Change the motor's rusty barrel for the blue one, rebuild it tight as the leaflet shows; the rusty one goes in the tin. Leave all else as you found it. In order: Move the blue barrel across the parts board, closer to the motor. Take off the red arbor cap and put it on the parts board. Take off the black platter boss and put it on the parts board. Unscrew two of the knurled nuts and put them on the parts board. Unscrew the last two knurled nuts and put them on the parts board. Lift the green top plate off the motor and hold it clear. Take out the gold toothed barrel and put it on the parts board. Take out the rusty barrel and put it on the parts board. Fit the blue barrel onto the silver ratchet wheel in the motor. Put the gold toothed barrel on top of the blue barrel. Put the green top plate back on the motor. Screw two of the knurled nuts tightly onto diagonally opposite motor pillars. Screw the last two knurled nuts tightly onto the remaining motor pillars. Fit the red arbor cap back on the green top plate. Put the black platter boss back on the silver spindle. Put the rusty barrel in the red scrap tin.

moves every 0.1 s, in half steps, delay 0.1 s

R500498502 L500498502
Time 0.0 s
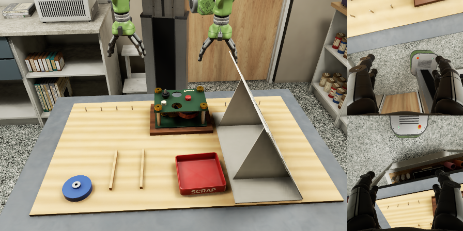C538 R449636539500600500599500484126t518426647i518574647m482574647r482426647e435600610 L547636527500600500401500516126t518574647i518426647m482426647r482574647e532599598

R498494502 L498492502
R498480502e500482498 L498478502e500482500
R498462502e500466498 L498462502e500466500
R500450502e500454498 L500452504e500458498
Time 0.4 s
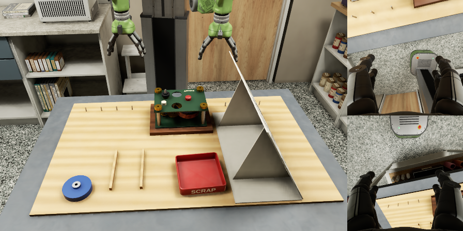C538 R449633539500600500599500484126t518426647i518574647m482574647r482426647e435598610 L547633526500600500401500517126t518574647i518426647m482426647r482574647e532598598

R500452504e500454500 L500452504e500456498
R500460504e500460500 L500460502e500458500
R500478502e500474500 L498476502e500472500
R498492502e500488502
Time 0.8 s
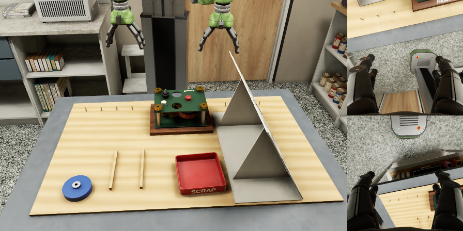C538 R449625539500600500599500484126t518426647i518574647m482574647r482426647e435589610 L547625527500600500401500517126t518574647i518426647m482426647r482574647e532588598

R498498502
L500498502
hold
hold
hold
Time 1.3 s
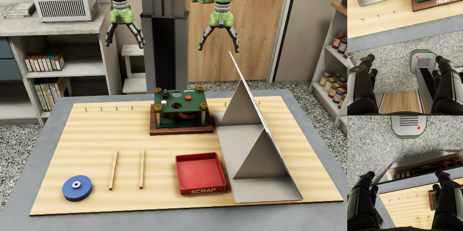C538 R449624539500600500599500484126t518426647i518574647m482574647r482426647e435587610 L547624527500600500401500516126t518574647i518426647m482426647r482574647e532587598

hold
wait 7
R454500481492502518500t500505500i500495500m500495500r500505500 L512512508500542500500t500494500i500506500m500506500r500494500
R409502458485504538500t500511500i500489500m500489500r500511500 L528524515500584500500t500489500i500511500m500511500r500489500
R385494448481504546500t500511500i500489500m500489500r500511500 L534530517500602500500t500488500i500512500m500512500r500488500
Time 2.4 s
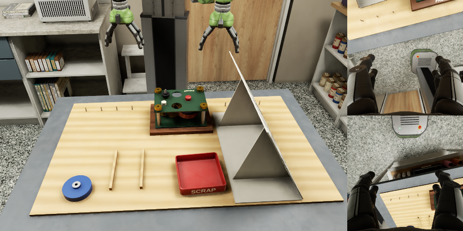C538 R445624537495600498598504483126t518427647i518573647m482573647r482427647e435587610 L548625527500600500404500527126t518573647i518427647m482427647r482573647e532588598

R383484449479502550500t500507501i500496501m500496501r500504501e498508492 L534530515500602500500t500491500i500511500m500511500r500489500e508530506
R379472449479502554500t500516503i500475503m500475503r500525503e498500500 L534530517500602500500t500494500i500511500m500511500r500489500e506518510
R375460449479502556500t500498499i500497499m500497499r500503499 L534530519500602500500t500495500i500511500m500511500r500489500e506510512
R373442449479500560500t500497498r500499498e498504490 L532530519500602500500t500495500i500511500m500511500r500489500e504508512
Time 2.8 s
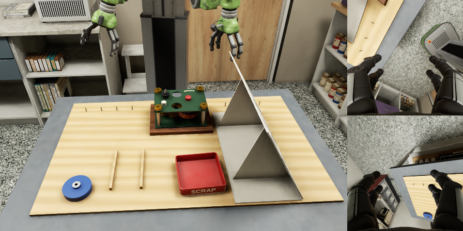C538 R420622525461591486591535478103t518441648i518560648m482560648r482440648e434588607 L556632530500600500449500586101t518559647i518442647m482442647r482558647e534595600

R371428447479498566500t500495498i500505498m500505498r500495498e498500494 L532530517500604500500t500493500i500511500m500511500r500489500e504512510
R375406443478494572500i500505499m500505499r500495499e496496494 L532530517498604500500t500492500i500511500m500511500r500489500e506514508
R383390443478490578500 L534530517498602500500t500492500i500511500m500511500r500489500
R397368440480486586500 L534530517500602500500t500492500i500512500m500512500r500488500
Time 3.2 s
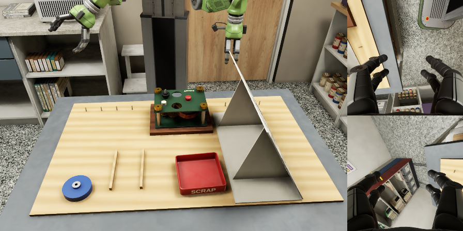C538 R392606513426562474568568472102t518439647i518557647m482557647r482443647e432588604 L563638533499600500521500598080t518551647i518455647m482455647r482545647e535597602

R415352434484482592500e496512490 L532530515500604498500t500491500i500512500m500512500r500488500e508526502
R444342427490474596500 L532530517498604498500t500491500i500511500m500511500r500489500
R474344419498468600500 L534530517498602500500t500490500i500505500m500505500r500495500
R510364410508462600500 L534528517500602500500t500488500i500504500m500504500r500496500
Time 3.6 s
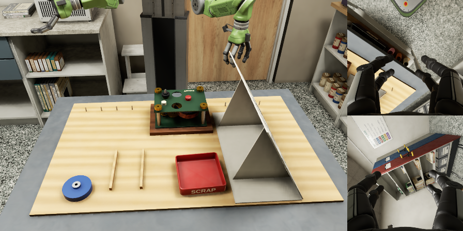C538 R374575499409505459519593470104t518440647i518560647m482560647r482440647e430589600 L570645536499600500583501556056t518541647i518469647m482469647r482531647e536603603

R540394403518458598500 L534530517500602498500t500498499i500503499m500503499r500497499
R562442397532454593500 L532530517498600498500t500490497i500518495m500518495r500482495
R572486396544454589500 L528526515498592500500t500497500i500501500m500501500r500499500
R566538401556458579500 L518514510500558500500t500496501
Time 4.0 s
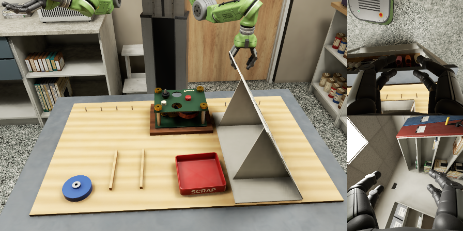C538 R381551477439457433460589479104t518440647i518560647m482560647r482440647e426592595 L577652539499600500599501485040t518532646i518476646m482476646r482524646e538610603

R552580411565462569500 L506504506t500499501
R529616431571468560500
R509636450575476554500e474460489 Lt500499500e500502500
R487646474575482546500
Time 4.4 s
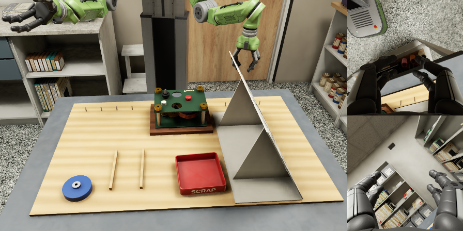C538 R393566457480473406423564499104t518440647i518560647m482560647r482440647e420593591 L580654540499600500592501461038t518527646i518474647m482474647r482526647e539612603

R472646493573486540500
R456644513571494532500e476466485
R443626527565500527500e480492486
R435614541560506523500e480508488
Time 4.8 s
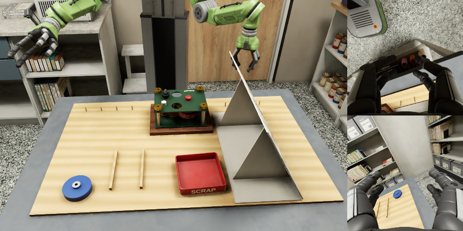C538 R389599453490520403407534517104t518440647i518560647m482560647r482440647e416583589 L580654540499600500592501461038t518527647i518473647m482473647r482527647e539612603

R433600549556508521500e482500488
R431586557554508519500e482494488 Le500498498
R435572561550510517500e484498488 Le500494498
R459542541530508511500
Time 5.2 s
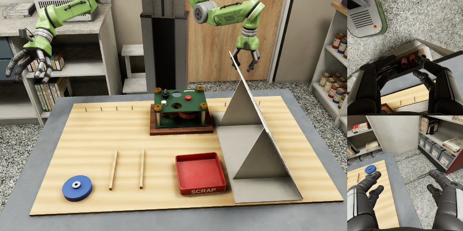C538 R376620462481552417405511529104t518440647i518560647m482560647r482440647e412584587 L579654540499600500592501461038t518527647i518473647m482473647r482527647e539613602

R486514516512504504500
hold
hold
hold
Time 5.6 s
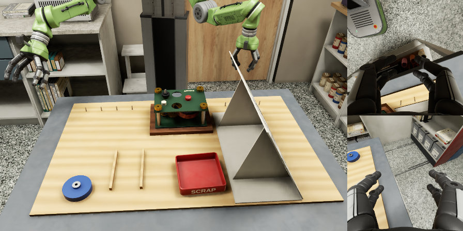C538 R368628469474565428406499534104t518440647i518560647m482560647r482440647e411584586 L579654540499600500592501461038t518527647i518473647m482473647r482527647e539612603

hold
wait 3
R500496504 L498498504
hold
hold
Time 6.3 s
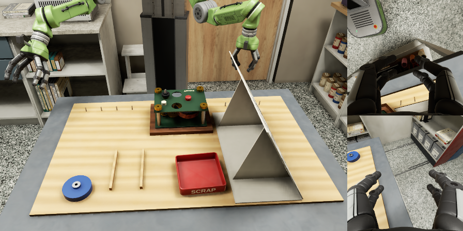C538 R369628469474565428406499534104t518440647i518560647m482560647r482440647e411584586 L579654541499600500592501461038t518527647i518473647m482473647r482527647e539612603

L500498502
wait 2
B505500503
B513499509
B522499516
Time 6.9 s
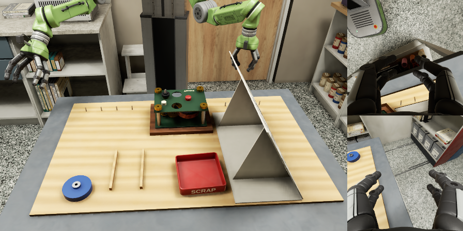C538 R369628468474565428406499534104t518440647i518560647m482560647r482440647e411584586 L580654541499600500592501461038t518527647i518473647m482473647r482527647e539612602

B531499523
B539499528
B545499532
B549499535
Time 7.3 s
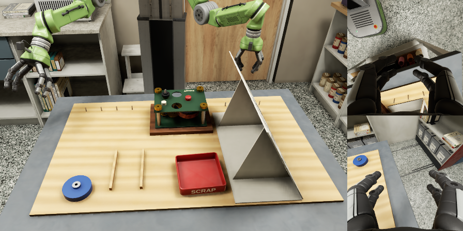C538 R378628450479565427404500528104t518440647i518560647m482560647r482440647e413584569 L584654535499600500594501467038t518527647i518473647m482473647r482527647e539612594

B552499537
B553499538
R501496506 B552499538
B550499536
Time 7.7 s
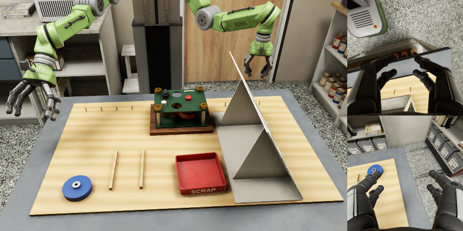C538 R397628417487565425401499517104t518440647i518560647m482560647r482440647e418584541 L592654525499600500597501477038t518527647i518473647m482473647r482527647e541612579

B546499533
B541499529
B534499524
B526499519
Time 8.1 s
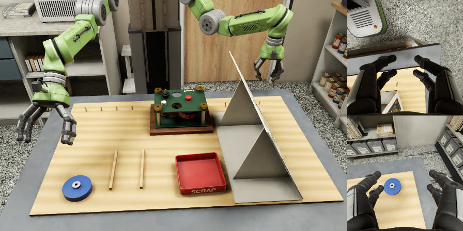C538 R417629390494565424400499507104t518440647i518560647m482560647r482440647e426584516 L600654516499600500599501487038t518527647i518473647m482473647r482527647e545612566

B516499512
B507500505
hold
hold
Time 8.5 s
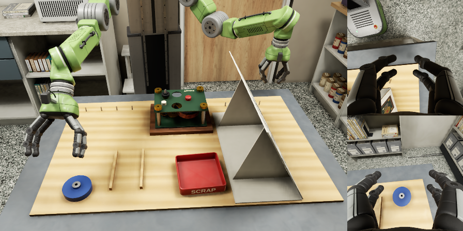C538 R426628380497565424400499503104t518440647i518560647m482560647r482440647e430584507 L604654514499600500600501491038t518527647i518473647m482473647r482527647e546612561

hold
hold
hold
hold
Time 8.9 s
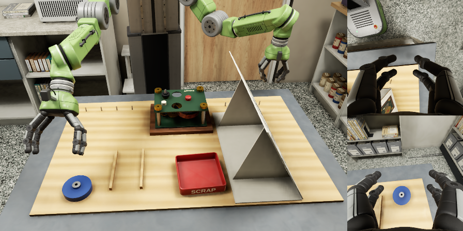C538 R425628382497565424400499503104t518440647i518560647m482560647r482440647e430584506 L604654514499600500600501491038t518527647i518473647m482473647r482527647e546612561

hold
hold
R504528506 L499498504
R511564504
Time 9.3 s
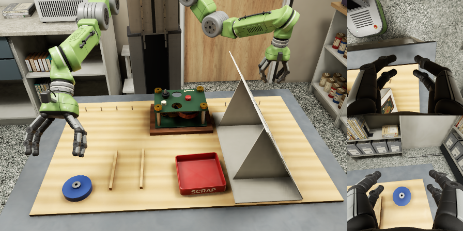C538 R425628381497565424400499503104t518440647i518560647m482560647r482440647e430584506 L604654514499600500600501491038t518527647i518473647m482473647r482527647e546612561

R516586501
R517586500
R514578503e508530490
R511558504
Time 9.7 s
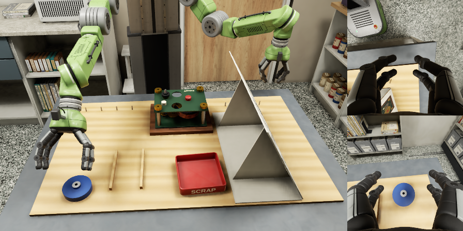C538 R428644381497565424400499503104t518440647i518560647m482560647r482440647e431589505 L604654514499600500600501491038t518527647i518473647m482473647r482527647e547612561

R507530505
hold
hold
hold
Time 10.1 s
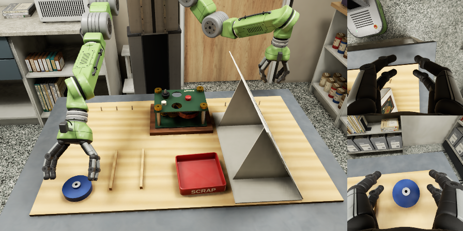C538 R430652381497565424400499503104t518440647i518560647m482560647r482440647e432592504 L604654514499600500600501491038t518527647i518473647m482473647r482527647e547613561

hold
R496518505t500504500i500498500m500498500r500502500
R495538507t500506500i500493501m500493501r500506501
R495546507t500520500i500472500m500472500r500528500
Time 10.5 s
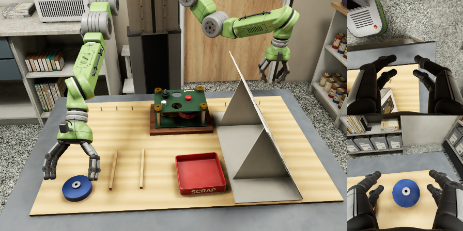C538 R430653381497565424400499503103t518441647i518560647m482559647r482440647e432593504 L604654514499600500600501491038t518527647i518473647m482473647r482527647e547613561

R497540503t500501500i500498500m500498500r500501500
R499532504t500514500i500479499m500479499r500522499
R499522504t500490500i500513499m500514499r500487499
Rt500492499m500512498r500489498
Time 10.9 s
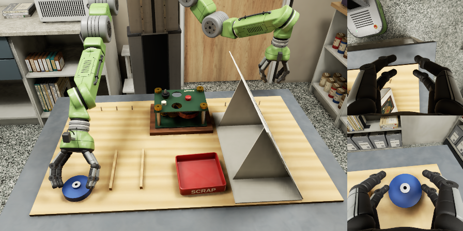C538 R430662382497565424400500503079t518451647i518546648m482546648r482452648e431595502 L604654514499600500600501491038t518527647i518473647m482473647r482527647e547613561

Rt500489499m500514498r500487498
Rm500506499r500494499
R499498502m500501500r500499500
Rm500498501r500502501
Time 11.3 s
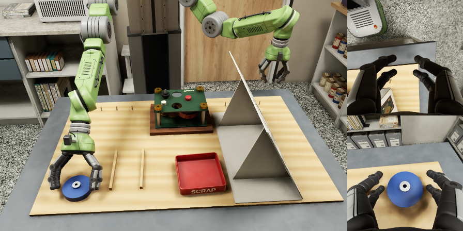C538 R429664382497565424400499503095t518444647i518555647m482559646r482441646e431595502 L604654514499600500600501491038t518527647i518473647m482473647r482527647e547613561

hold
hold
Rm500499500r500501500
Rt500502500i500498500m500498500r500502500
